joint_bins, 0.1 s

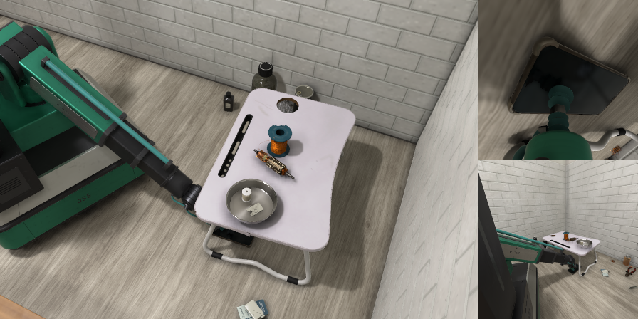R joints 68 59 94 78 17 -38 25, 317 -575 12, 31 -29 -91, 90 -20 37, 40. Torso joints 22. Camera -116 -1179 1311, 40 48 -78, 77 -64 0

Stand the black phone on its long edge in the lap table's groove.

130 128 126 126 125 117 130 255 128
